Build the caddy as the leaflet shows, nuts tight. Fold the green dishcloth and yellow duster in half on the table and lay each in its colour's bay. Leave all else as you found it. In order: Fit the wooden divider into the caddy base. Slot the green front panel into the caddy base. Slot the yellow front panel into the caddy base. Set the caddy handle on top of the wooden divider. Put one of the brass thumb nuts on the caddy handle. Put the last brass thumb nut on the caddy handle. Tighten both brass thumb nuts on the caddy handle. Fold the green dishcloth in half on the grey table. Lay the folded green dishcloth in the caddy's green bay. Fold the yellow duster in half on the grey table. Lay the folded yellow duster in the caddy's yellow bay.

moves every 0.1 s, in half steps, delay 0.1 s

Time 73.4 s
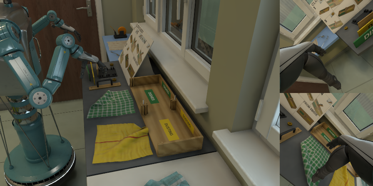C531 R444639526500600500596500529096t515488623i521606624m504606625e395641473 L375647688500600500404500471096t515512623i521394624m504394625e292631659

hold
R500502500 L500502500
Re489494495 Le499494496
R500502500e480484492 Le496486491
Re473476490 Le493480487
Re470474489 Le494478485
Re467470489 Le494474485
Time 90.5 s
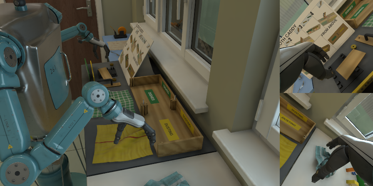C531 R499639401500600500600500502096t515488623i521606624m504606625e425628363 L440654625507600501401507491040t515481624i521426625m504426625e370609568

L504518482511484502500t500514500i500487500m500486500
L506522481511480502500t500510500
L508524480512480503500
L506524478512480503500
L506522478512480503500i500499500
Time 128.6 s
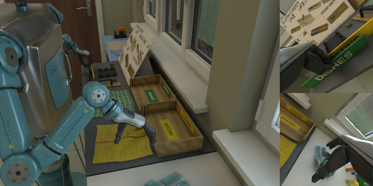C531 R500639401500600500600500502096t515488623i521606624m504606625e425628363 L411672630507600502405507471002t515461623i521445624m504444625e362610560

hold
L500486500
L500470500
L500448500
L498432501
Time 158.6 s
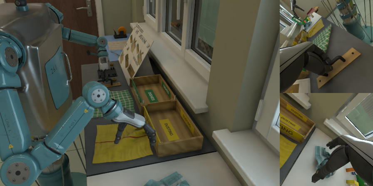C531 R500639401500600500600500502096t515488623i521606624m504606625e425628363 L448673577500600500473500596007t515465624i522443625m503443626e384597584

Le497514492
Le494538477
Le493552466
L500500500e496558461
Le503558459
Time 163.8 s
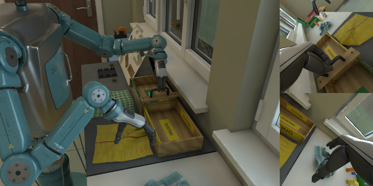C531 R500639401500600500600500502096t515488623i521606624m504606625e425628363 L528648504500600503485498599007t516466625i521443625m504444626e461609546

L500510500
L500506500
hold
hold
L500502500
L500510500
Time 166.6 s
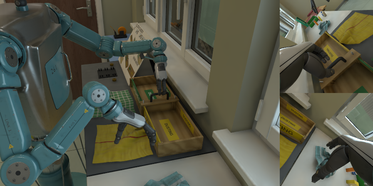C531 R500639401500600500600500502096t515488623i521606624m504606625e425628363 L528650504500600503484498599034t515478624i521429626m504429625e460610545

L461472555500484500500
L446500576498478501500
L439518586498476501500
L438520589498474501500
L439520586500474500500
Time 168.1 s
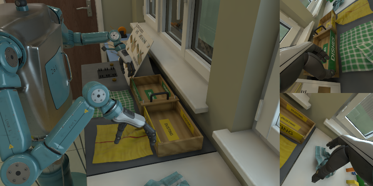C531 R500639401500600500600500502096t515488623i521606624m504606625e425628363 L483657567500600501429500570038t515480624i521427625m504427626e399608580

L437520587501474502500
L439522586501476502500
L440524585500476500500
L444536577500478500500
L453546565500480500500
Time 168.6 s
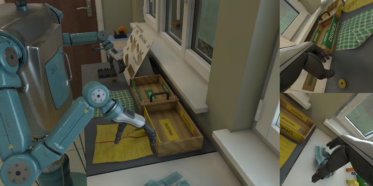C531 R500639401500600500600500502096t515488623i521606624m504606625e425628363 L467663589501600500415501552038t515480624i521427625m504427626e384608577

L470550541501488502500
L487542517
L498524504
L500510500500498500500
L500502500
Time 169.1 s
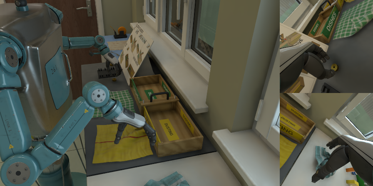C531 R500639401500600500600500502096t515488623i521606624m504606625e425628363 L461673597500600500411500546038t515480624i521427625m504427626e382611574

L500500500500500500500
hold
L500508500
L500524500
L500534500
L500534500
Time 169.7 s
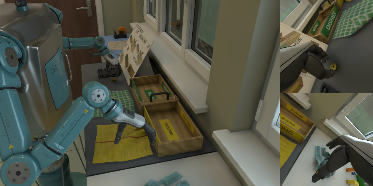C531 R500639401500600500600500502096t515488623i521606624m504606625e425628363 L461675597500600500411500546038t515480624i521427625m504427626e383612573

L500530500
L501522502
L500514500
hold
hold
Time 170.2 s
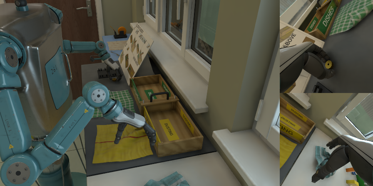C531 R500639401500600500600500502096t515488623i521606624m504606625e425628363 L461682597500600500411500546038t515480624i521427625m504427626e386614572

Lt500497500i500503500m500503500
Lt500495500i500505500m500506500
Li500505500
Lt500496500i500505500m500506500
Lt500496500i500505500m500506500
Li500505500m500506500
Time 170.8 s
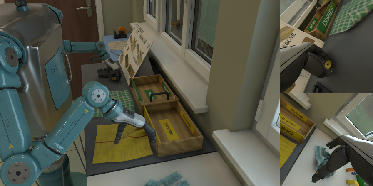C531 R500639401500600500600500502096t515488623i521606624m504606625e425628363 L461682597500600500411500546027t515475624i521433625m504433626e386614572

Lt500497500i500505500m500506500
Lt500501500m500501499
Lt500496499i500502499m500501499
Lt500491498i500503498m500502498
Lt501488497i499505498m501503499
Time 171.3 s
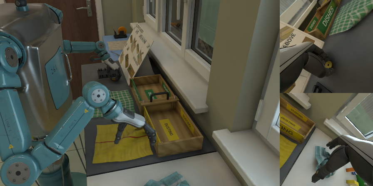C531 R500639401500600500600500502096t515488623i521606624m504606625e425628363 L461682597500600500411500546022t515474624i521438626m504438625e386614572

hold
Li499506499m500504499
hold
hold
L500486500
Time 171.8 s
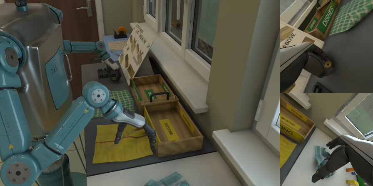C531 R500639401500600500600500502096t515488623i521606624m504606625e425628363 L461682597500600500411500546019t515472624i521437625m504438626e386614572

L500470500
L500450500
L502436499
L504416495
L508408484500502500500
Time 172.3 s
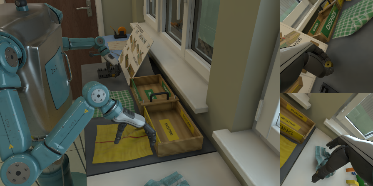C531 R500639401500600500600500502096t515488623i521606624m504606625e425628363 L461670597500600500411500546019t515472624i521437626m503438626e381609575

L520418459500504500500
L531438433500508500500
L540462415500510500500
L545480409498510501500
L546492406497510500500
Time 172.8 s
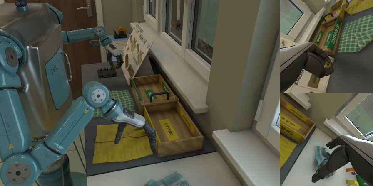C531 R500639401500600500600500502096t515488623i521606624m504606625e425628363 L467654584500600501413499550019t515472624i521437626m503438626e380606577

L546496406499510498500
L546496403499510498500
L546496403500510500500
L546496406500510500500
L546496406499510498500t500491498
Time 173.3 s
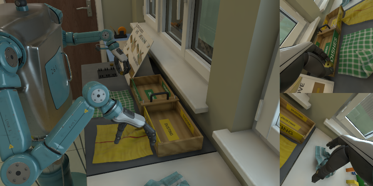C531 R500639401500600500600500502096t515488623i521606624m504606625e425628363 L480653559500600501418499557019t515472624i521437626m503438626e391608579

L545494404499510498500
L545494404499510498500
L546496406497510500500e573540468
L546496406497510500500e575544456
L546496403500510500500e577540450
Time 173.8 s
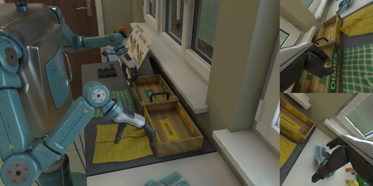C531 R500639401500600500600500502096t515488623i521606624m504606625e425629363 L493652531500600500424500565019t515472624i521437626m503438626e413617573

L545496404500510500500e576532445
L546496406499510498500e573528440
L542496408499510498500
L537504422500508500500
L529512440500506500500
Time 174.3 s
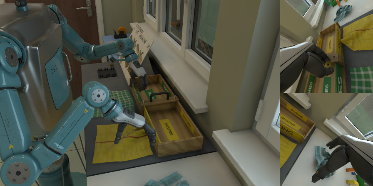C531 R500639401500600500600500502096t515488623i521606624m504606625e425628363 L504651509500600500430500571019t515472624i521437626m503438626e429623561

L516522464
L507528485
L502520496
hold
hold
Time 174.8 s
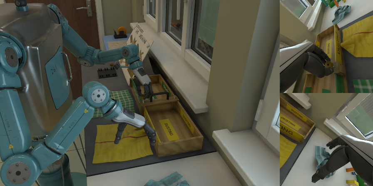C531 R500639401500600500600500502096t515488623i521606624m504606625e425628363 L508656500500600501432499573019t515472624i521437626m503438626e434625554

hold
L500502500499500498500
L502506499497500500500
L502508499
L500508497498500501500
L499508498
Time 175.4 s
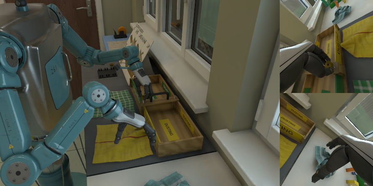C531 R500639401500600500600500502096t515488623i521606624m504606625e425628363 L508657500500600499432501573019t515472624i521437626m503438626e433625554

L500508500
L500508500
L500510500
L500510500
L500510500
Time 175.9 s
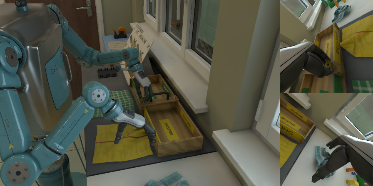C531 R500639401500600500600500502096t515488623i521606624m504606625e425628363 L508659500500600499432501573019t515472624i521437626m503438626e433626554

L500510500
L500510500
L500506500
hold
L500500500
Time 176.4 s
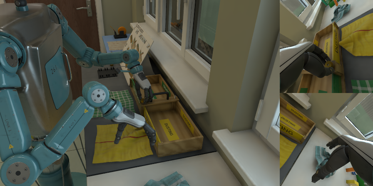C531 R500639401500600500600500502096t515488623i521606624m504606625e425628363 L508661500500600499432501573019t515472624i521438625m504438625e432626553

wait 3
Lt499491498i500506498
hold
Lt500495499i500503499m500502499
Lt501500500i499500500m500500501
Lt500501500i500499500m500499500
Lt500502500i500498500m500498500
Lt500502500i500498500m500498499
Lt500503500i500497500m500497500
Lt500506500i500492500m500491500
Lt500504500
Lt500502500
Lm501498500
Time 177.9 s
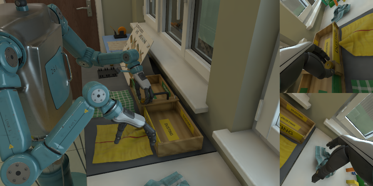C531 R500639401500600500600500502096t515488623i521606624m504606625e425628363 L508661500500600499432501573035t515479624i521429625m503429626e432626553

hold
hold
L500490500
L500474500
L500450503
L499426506
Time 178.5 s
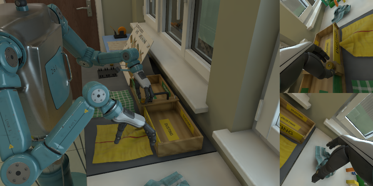C531 R500639401500600500600500502096t515488623i521606624m504606625e425628363 L508659499500600499432501573037t515479624i521427625m504427626e433626554

L490418524502498499500t500501500i500499500m500499500
L479432557502494496500
L469454584502492496500
L463470600505490497500
L461480604505490497500e432470563
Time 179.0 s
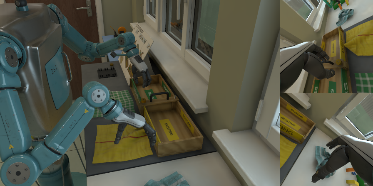C531 R500639401500600500600500502096t515488623i521606624m504606625e425628363 L504642510502600500429502571038t515480624i521427626m504426626e431620563

L461482604505490497500
L463482603505490497500
L463480603508490497500
L461482604508490497500e425462536
L461482604505490497500e426474521
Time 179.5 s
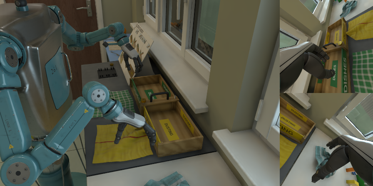C531 R500639401500600500600500502096t515488623i521606624m504606625e425628363 L494636538506600505423501564038t515480624i521427626m504426626e412610579

L461484604505490497500e430484508
L462486606508490497500e438492500
L462490606508490497500
L462494606506490498500
L461496607506490498500
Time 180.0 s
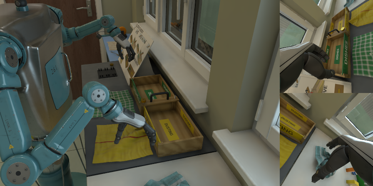C531 R500639401500600500600500502096t515488623i521606624m504606625e425628363 L484632565509599511418501557038t515480624i521427626m504426626e394606581

L461498607508488497500
L461502604508488497500
L461504604506490498500
L462508606506490498500
L462510606508490497500
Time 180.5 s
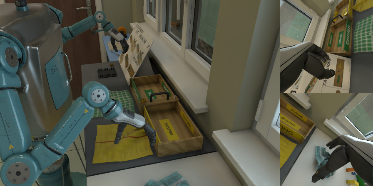C531 R500639401500600500600500502096t515488623i521606624m504606625e425628363 L474632594511598517413501549038t515480624i521427626m504426626e386607578

L462512606509488499500
L461514604509488499500
L461516604508490497500
L463518603506490498500
L463522603507490500500
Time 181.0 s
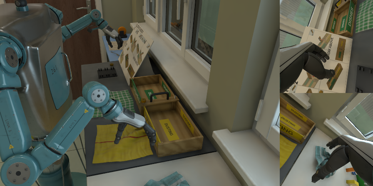C531 R500639401500600500600500502096t515488623i521606624m504606625e425628363 L463635622512596524409501541038t515480624i521427626m504426626e385605579

L463524603509490499500
L465526602509490499500
L467526598509490499500
L472524584506490498500
L478518562504492499500
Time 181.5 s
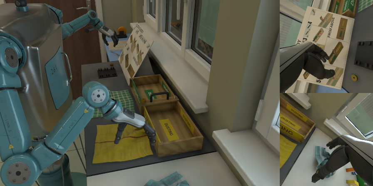C531 R500639401500600500600500502096t515488623i521606624m504606625e425628363 L454641648511595530406501533038t515480624i521427626m504426626e392600584

L488510538
L497504517
hold
L500500500
hold
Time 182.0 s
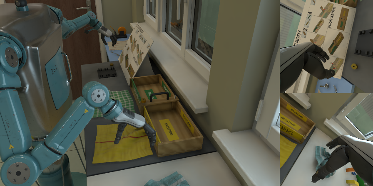C531 R500639401500600500600500502096t515488623i521606624m504606625e425628363 L451644658510594532405500530038t515480624i521427626m504426626e397596588

hold
R500508500e498508501 L500508500e500510497
R500524500e500522503 L500522500e505528497
R500540500e501540502 L502538499501500502500e509546496
R500550500e501548502 L503550500e514556495
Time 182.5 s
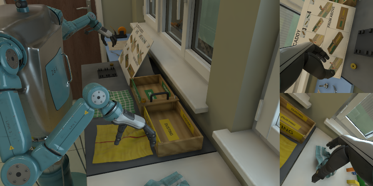C531 R499641401500600500600500502096t515488623i521606624m504606625e425631363 L450646658510594532404500530038t515480624i521427626m504426626e398598587

R500558500e498550501 L501558502e517558496
R500554500e498550501 L500554500e514554495
R502546499500500500500e504546502 L500546500e508550497
R500542500e506546501 L500542500e508548497
R500544500e506546501 L500544500e509548499
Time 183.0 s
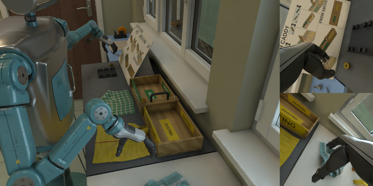C531 R500655401500600500600500502096t515488623i521606624m504606625e425644363 L451659658510594533405499530038t515480624i521427626m504426626e401612586

R500546500e503546500 L500544500e510550497
R500542500e503546500 L500542500e510548497
R500540500e506546501 L500540500e509546499
R500532500e510546500 L500534500e506546498
R500518500e513534501 L500520500e506536498
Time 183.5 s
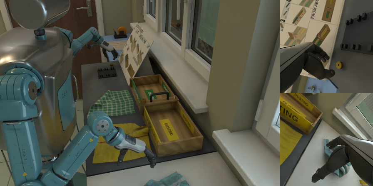C531 R500667401500600500600500502096t515488623i521606624m504606625e425656363 L451671658510594533405499530038t515480624i521427626m504426626e403625585

R500504500e507516503 L500506500499500498500
hold
hold
hold
hold
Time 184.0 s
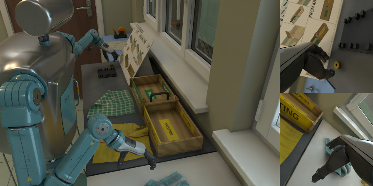C531 R500668401500600500600500502096t515488623i521606624m504606625e427660364 L451673658510594532405500530038t515480624i521427626m504426626e404629585

L499516498
L499532498501498502500
L499538498
L500532500
L500524500
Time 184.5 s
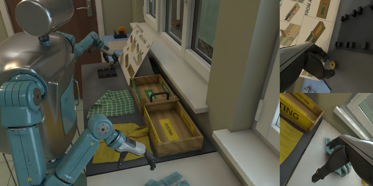C531 R500669401500600500600500502096t515488623i521606624m504606625e427660364 L450678657509594533404500529038t515480624i521427626m504426626e405631584

L500518500
hold
hold
L500502500t500497500i500503500m500503500
Lt500495500i500505500m500506500
hold
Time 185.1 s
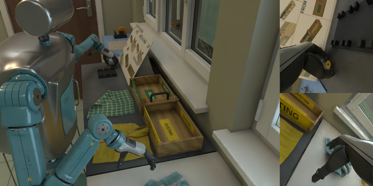C531 R500669401500600500600500502096t515488623i521606624m504606625e427660364 L450682657510594533404500529037t515479624i521427625m504427626e406632584

Lt500496500i500506500m500506500
Lt500497501i500506500m500506500
Lt500497500i501506499m500506499
Lt500496500i501507500m500506500
Lt500494500i500506500m500501500
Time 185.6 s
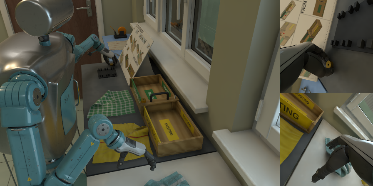C531 R500669401500600500600500502096t515488623i521606624m504606625e427660364 L451682657510594533404500529023t515473625i521434626m504437625e406632584

Lt500499500i500506500
Lt500498499i500504499m500502499
Lt500494498i500506498m500505498
Lt501489497i500508497m500505498
Lt501488497i500509497m500505498
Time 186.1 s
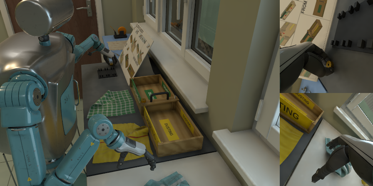C531 R500669401500600500600500502096t515488623i521606624m504606625e427660364 L451682657510594533404500529020t515472624i521436626m504438625e406632584

Lm500504499
hold
Li499508498
hold
hold
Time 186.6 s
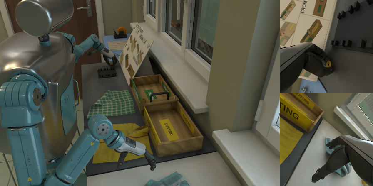C531 R500669401500600500600500502096t515488623i521606624m504606625e427660364 L451682657510594533404500529019t515472624i521437626m504439626e406632584

R500480503t500505501i500495501m500494500 L498488501
R500460510500496500500t500511501i500489501m500489500 L498470501
R503450528500488500500t500511501i500488501m500488500 L501444502t500490498i500507498
R503454545500480500500t500512500i500488500m500488500 L503424498t500492498i500506498m500503499
R504468556500476500500t500512500i500489500m500488500 L506408491499500498500
